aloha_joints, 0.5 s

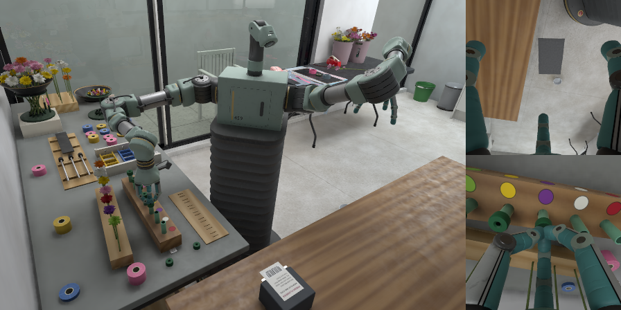R joints 76 57 -84 112 114 -105 62, 446 -301 118, 1 0 -100, 91 43 1, 0, tips 0 -5 146, 6 3 146, -4 4 146. L joints 119 28 46 124 12 121 64, 46 504 405, 0 0 -100, 0 -100 0, 142, tips 0 82 147, 71 -41 147, -71 -41 147. Torso joints 395. Base. Camera 1271 154 858, -85 -15 -51, -20 98 4
[2.069, 0.491, 0.805, 2.167, 0.201, 2.103, 1.118, 1.00, 0.000, 0.082, 0.147, 0.071, -0.041, 0.147, -0.071, -0.041, 0.147, 1.335, 1.002, -1.470, 1.946, 1.988, -1.841, 1.084, 0.00, 0.000, -0.005, 0.146, 0.006, 0.003, 0.146, -0.004, 0.004, 0.146, 0.395, 0.000, 0.000, 0.000]

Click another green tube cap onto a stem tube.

[2.080, 0.499, 0.800, 2.165, 0.202, 2.099, 1.113, 1.00, 0.000, 0.082, 0.147, 0.071, -0.041, 0.147, -0.071, -0.041, 0.147, 1.405, 0.957, -1.493, 1.957, 2.059, -1.885, 1.170, 0.31, 0.000, -0.030, 0.146, 0.025, 0.015, 0.146, -0.026, 0.015, 0.146, 0.395, 0.000, 0.000, 0.001]
